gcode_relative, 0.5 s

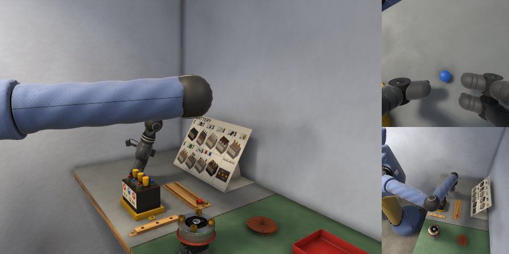R 709 -106 52, -18 30 -94, 82 58 3, 36, tips 0 -30 158, 15 28 160, -15 29 160. Base. Camera -54 -1042 558, 76 61 -23, 63 -78 1

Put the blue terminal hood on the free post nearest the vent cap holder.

G91 G1 X-2.6 Y4.2 Z-5.7 A-15.4 B-8.5 C4.1 S35.7
